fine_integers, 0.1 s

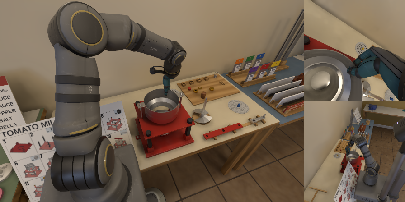R 360 -307 977, -29 16 -94, 90 -30 -33, 0, tips 14 35 104, 16 45 102, 1 43 103. Base. Camera -119 -112 1409, 71 -18 -68, -30 -95 -6
35958,-30694,97677,-23004,-16447,2008,0,1445,3497,10408,1555,4489,10241,145,4266,10317,0,0,0

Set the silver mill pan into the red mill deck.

35926,-30695,96898,-22937,-16400,2046,0,1607,6260,8916,1631,2870,9347,477,3191,9627,0,-1,0
